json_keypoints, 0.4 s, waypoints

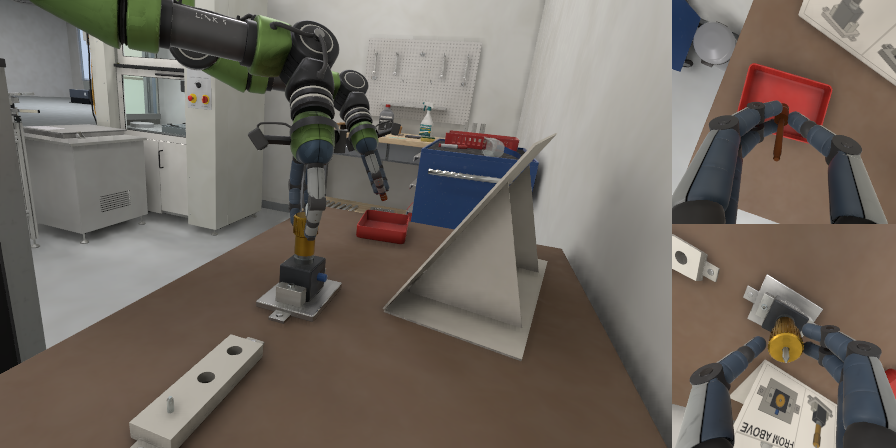R 558 75 122, 0 0 -100, -53 85 1, 39, tips 0 -29 146, 12 28 146, -12 28 147. L 593 461 107, 40 11 -91, 25 -97 0, 6, tips 0 12 145, 12 -10 146, -12 -11 146. Base. Camera 747 -446 296, -26 92 -30, 95 29 8
{"right": {"points": [558.3, 74.9, 241.7, 573.7, 50.3, 121.5, 542.2, 100.6, 121.8], "thumb": [0.0, -28.8, 145.6], "index": [11.5, 27.9, 146.2], "middle": [-11.5, 27.6, 146.8]}, "left": {"points": [544.2, 448.0, 215.8, 596.1, 448.3, 106.9, 589.5, 473.4, 106.9], "thumb": [0.0, 12.4, 144.7], "index": [11.5, -10.4, 146.1], "middle": [-11.5, -11.0, 146.4]}, "base": [0.0, 0.0, 0.000]}

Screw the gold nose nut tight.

{"right": {"points": [558.9, 75.9, 241.5, 587.0, 73.2, 121.4, 530.1, 78.8, 121.6], "thumb": [0.0, -26.2, 145.6], "index": [11.5, 26.0, 146.7], "middle": [-11.5, 25.2, 146.8]}, "left": {"points": [544.3, 448.0, 216.0, 595.5, 451.2, 107.0, 590.4, 470.5, 107.0], "thumb": [0.0, 7.8, 143.6], "index": [11.5, -6.9, 144.7], "middle": [-11.5, -5.4, 144.5]}, "base": [0.0, -0.1, 0.000]}
